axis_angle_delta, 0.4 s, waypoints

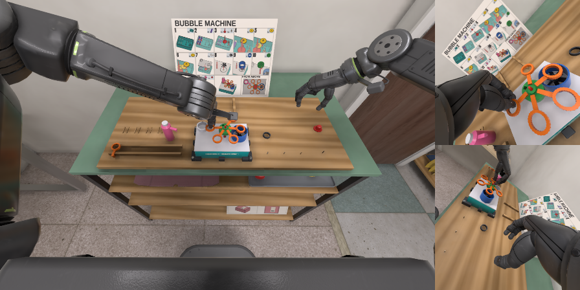R 538 -288 161, 0 1 -100, 37 93 1, 46, tips 13 10 104, 20 69 105, 5 69 106, -8 34 56, -18 34 49. L 498 20 118, 1 1 -100, -99 11 0, 0, tips 12 -32 106, 20 -42 106, 6 -44 106, -8 -36 50, -18 -34 45. Base. Head 0 54. Camera 127 -2 522, 58 0 -82, 0 -100 0

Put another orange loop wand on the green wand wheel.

right position: 0.0 0.0 0.0; gripper: 4.6; thumb: -0.1 0.0 0.0; index: 0.0 -0.1 0.0; middle: 0.1 -0.1 0.0; ring: 0.0 0.0 0.0; little: 0.0 0.0 0.0
left position: 0.0 0.1 -0.5; rotation: -1.00 0.01 0.00 4.9; gripper: 0.4; thumb: 0.0 0.3 -0.1; index: 0.0 -0.2 0.1; middle: 0.0 -0.3 0.0; ring: 0.0 0.0 -0.1; little: 0.0 0.0 0.0
base: 0.0 0.0 0.1
